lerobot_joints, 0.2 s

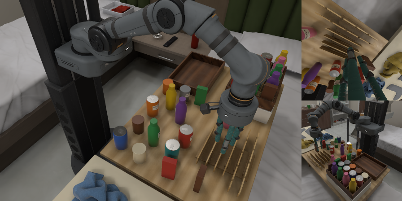R joints 19 -16 53 68 -19 69 -94, 678 -72 924, 1 1 -100, 95 -30 0, 40. Torso joints 787. Base. Camera 719 -603 1562, -38 62 -69, 85 53 0
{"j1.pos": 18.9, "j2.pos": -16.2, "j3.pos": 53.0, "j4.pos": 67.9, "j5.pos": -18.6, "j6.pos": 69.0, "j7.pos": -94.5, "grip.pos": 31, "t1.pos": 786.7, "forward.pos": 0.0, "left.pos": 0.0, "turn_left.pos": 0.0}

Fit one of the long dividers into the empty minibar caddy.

{"j1.pos": 14.9, "j2.pos": -13.9, "j3.pos": 62.6, "j4.pos": 53.0, "j5.pos": -20.6, "j6.pos": 74.1, "j7.pos": -105.6, "grip.pos": 26, "t1.pos": 786.6, "forward.pos": 0.0, "left.pos": -0.1, "turn_left.pos": 0.0}
